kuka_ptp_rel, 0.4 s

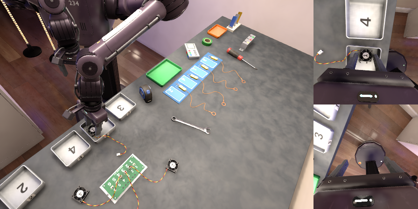R joints 136 3 -108 119 -53 33 -150, 303 52 97, 0 0 -100, 0 -100 0, 110. L joints -54 145 45 109 -49 14 124, 506 151 27, 16 -13 -98, -61 -79 0, 48. Torso joints 610. Camera 822 373 656, -59 2 -81, -7 99 8

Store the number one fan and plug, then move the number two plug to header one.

R: PTP_REL {A1 -0.04, A2 -0.10, A3 -0.09, A4 -0.20, A5 0.00, A6 0.07, A7 -0.13}
L: PTP_REL {A1 3.93, A2 -1.74, A3 -0.31, A4 -3.86, A5 -3.61, A6 4.84, A7 1.15}
L: GRIP(23.8)
